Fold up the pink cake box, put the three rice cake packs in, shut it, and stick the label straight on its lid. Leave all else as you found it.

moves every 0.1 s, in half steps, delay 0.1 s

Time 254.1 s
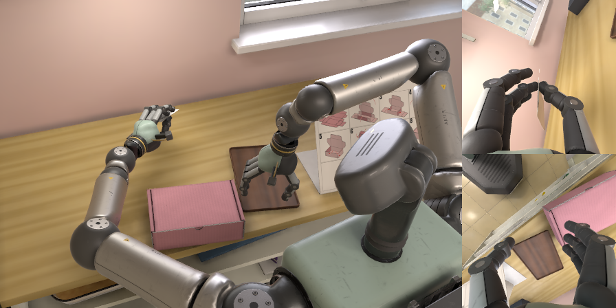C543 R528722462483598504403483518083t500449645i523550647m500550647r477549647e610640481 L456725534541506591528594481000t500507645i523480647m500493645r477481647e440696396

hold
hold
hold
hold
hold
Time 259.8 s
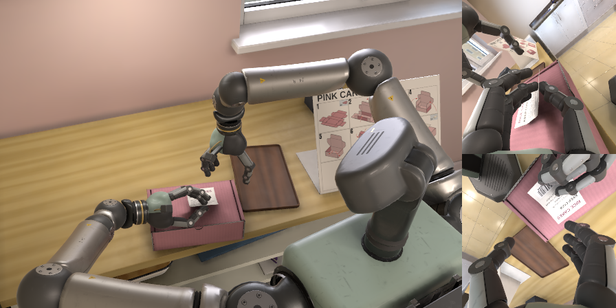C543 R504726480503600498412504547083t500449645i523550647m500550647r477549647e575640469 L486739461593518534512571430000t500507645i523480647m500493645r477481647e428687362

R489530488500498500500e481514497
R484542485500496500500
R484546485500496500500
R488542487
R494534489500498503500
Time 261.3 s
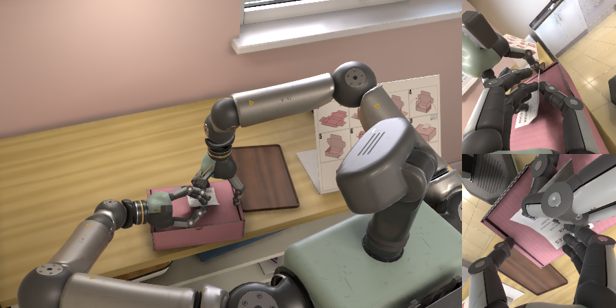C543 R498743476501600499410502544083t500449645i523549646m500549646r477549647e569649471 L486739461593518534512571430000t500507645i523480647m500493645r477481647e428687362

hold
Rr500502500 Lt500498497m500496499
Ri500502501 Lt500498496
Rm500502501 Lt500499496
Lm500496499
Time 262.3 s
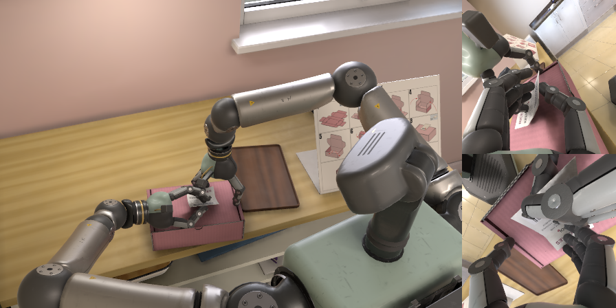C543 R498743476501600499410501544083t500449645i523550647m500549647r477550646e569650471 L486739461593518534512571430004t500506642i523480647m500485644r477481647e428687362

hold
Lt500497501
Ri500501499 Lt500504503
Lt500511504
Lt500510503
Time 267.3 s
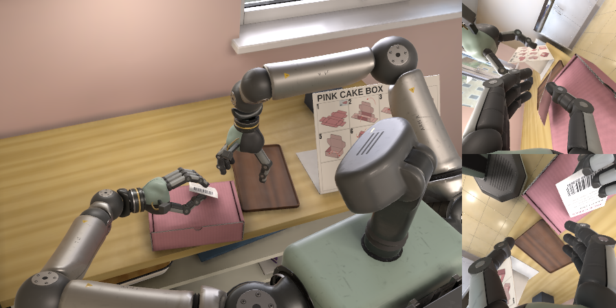C543 R514721476503600499412503547083t500449645i523550647m500549647r477549646e587633469 L485728465592511538505592462023t500521645i523480647m500480647r477480647e427688359

hold
hold
Lt500501500
hold
L501498499500500497500
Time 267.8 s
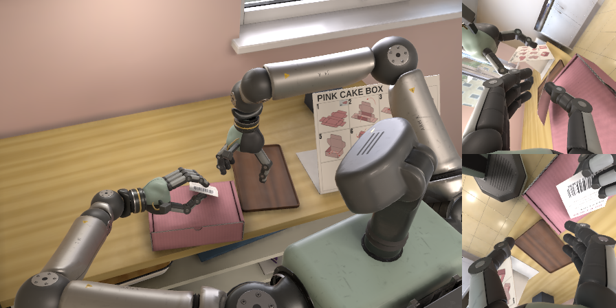C543 R514721476503600499412503547083t500449645i523550647m500549647r477549646e586633469 L485728465591511539505593463021t500519645i523480647m500480647r477480647e427688359

L501498499500494494500t500501500
L503500497496488489500t500502501
L502500494495482482500
L501500493493478478500e500526470
L500500494491476476500t500501500
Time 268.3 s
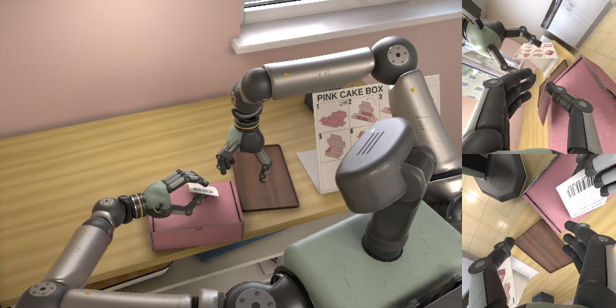C543 R514721476503600498412503547083t500449645i523550647m500549647r477549646e586633469 L485728465589504546516591461023t500521645i523480647m500480647r477480647e427692355

L502500494490476478500
R499500499500502500500 L502502494489482482500
R494502498 L502504494488490487500
R489506498500502500500 L504512493481496491500
R484508500 L505520491477500496500
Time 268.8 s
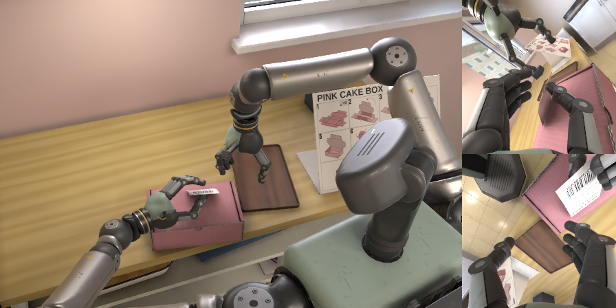C543 R513721476503600498412503548083t500449645i523550647m500549647r477549646e585633469 L484728464579494561539581457024t500522645i523480647m500480647r477480647e427697347

R482508500500502500500 L505520491476502497500
R480510498500502500500 L504518493476500497500
R477510499500504500500 L504516496476500497500
R480508498 L503516497479500497500t500500499
R484506500501502501500 L503514497481500497500
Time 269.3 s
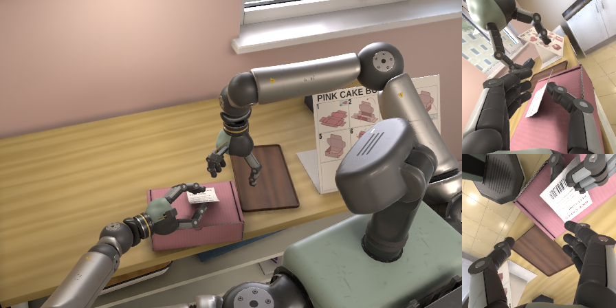C543 R507724476504600498414504550083t500449645i523550647m500549647r477549646e579636468 L484734462579505562542568440024t500522645i523480647m500480647r477480647e427695345

R489506498 L504510498484500497500
L503504500490500499500
R500500500 L503502500
hold
hold
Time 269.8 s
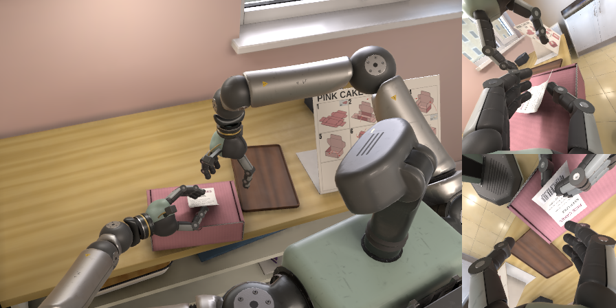C543 R504725476503600499414503551083t500449645i523550647m500549647r477549646e576637467 L484737462579510561544560433024t500522644i523480647m500480647r477480647e427694345

R500504503501494499500 Lt500499501
R495512509503486497500 L503498497
R491522516507478495500 L503498497499498499500
R487530521508472494500 L503498497
R487534521508472494500 L503498497
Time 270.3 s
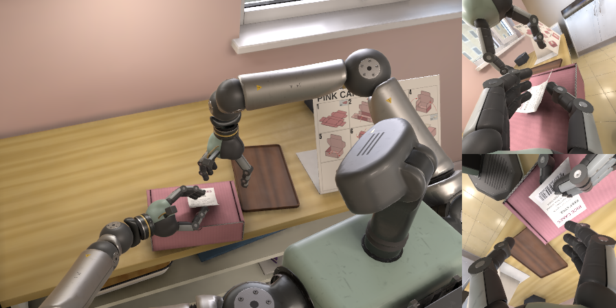C543 R502728478505600501410504543083t500449645i523550647m500549647r477549646e572638465 L484737461578510561544559433024t500521645i523480647m500480647r477480647e427695345

R486534519508474494500
R489532512505482497500
R493528502503492500500
R498522496e486508495 Lt500501500
R500520494e486508495
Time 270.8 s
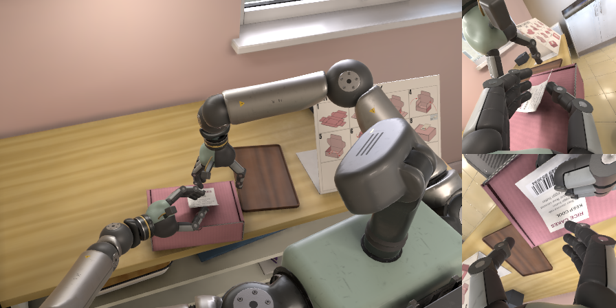C543 R498737482509599508403507525083t500449645i523550647m500549647r477549646e564643462 L484737461578510561545559433023t500521645i523480647m500480647r477480647e427695344

R500516494e489512501
R503514497500500500500e492514503
R504512498
R504510498 Lt500500499
hold
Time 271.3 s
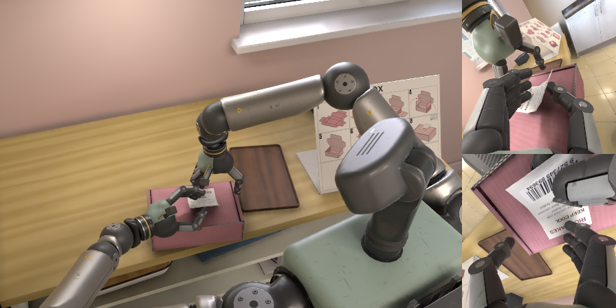C543 R498742481509599508403507525083t500449645i523549646m500549647r477549646e563645462 L484737461578510561545559433024t500522645i523480647m500480647r477480647e427694344

R504508498
Ri500500501
hold
hold
L503498497
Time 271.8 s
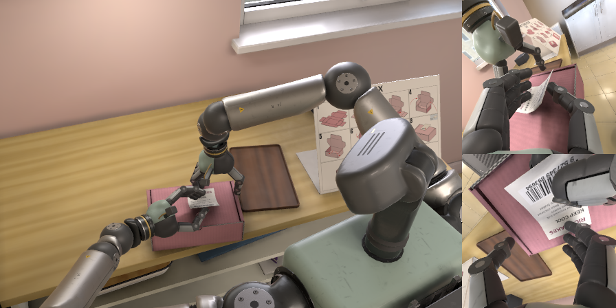C543 R498742481507599508403505525083t500449645i523549646m500549647r477549646e564645463 L484737461578510561545559433024t500522644i523480647m500480647r477480647e427694344

L502498494
L504500493t500500501
Ri500501502 L505500488
Ri500502502 L505498483t500500501
R506508500501500496500 L507498480
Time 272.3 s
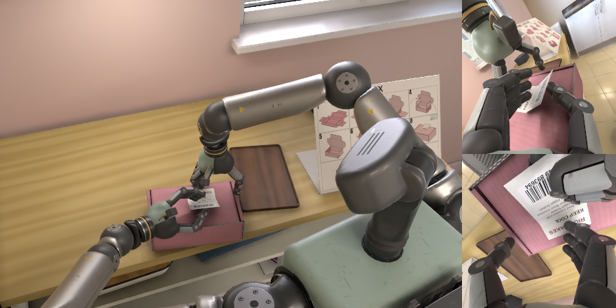C543 R498742481507599507403505525083t500449645i523548646m500549647r477549646e564645463 L485737460578510562545559433023t500521645i523480647m500480647r477480647e427695343

L507498480
Ri500505501 L507498480
Ri500506501 L507498477t500502500
L505496473
Ri500507500 L499494467t500503500
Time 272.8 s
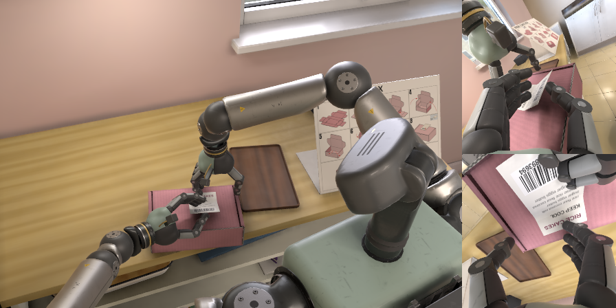C543 R497742481507600507403505524083t500449645i523546647m500549647r477549646e564645463 L485738456578511562545559433022t500519645i523480647m500480647r477480647e428694339

Ri500508500 L495492463
Ri500508500 L491496471t500501500
L493498481
Ri500508500 L497498492
hold
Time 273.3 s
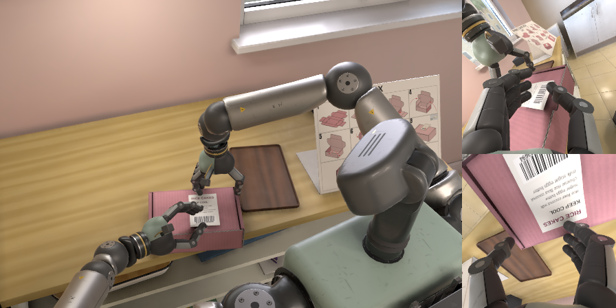C543 R498742481507599508403505524083t500449645i523548646m500549647r477549646e564645463 L484737448578510562545559433024t500522645i523480647m500480647r477480647e429694331

L501498501
Ri500509501
hold
hold
R504496501 L493494499
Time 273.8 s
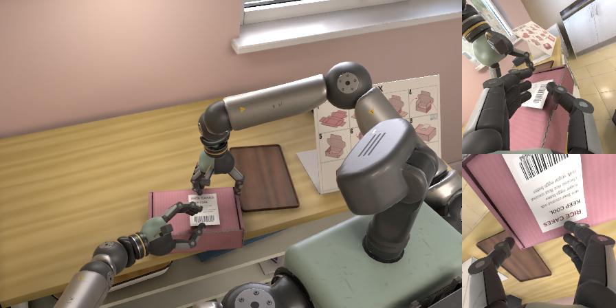C543 R498742481507599507403505524083t500449645i523549647m500549647r477549646e564645463 L483737447578510561545559433024t500522645i523480647m500480647r477480647e429693331

R504484498i500509500 L482488500
R503480484500506497500i500502500 L469478499
R505484464497514500500i500495499 L461470495
R509490436493528502500 L451464494
R509494417489538504500i500495499 L445462496
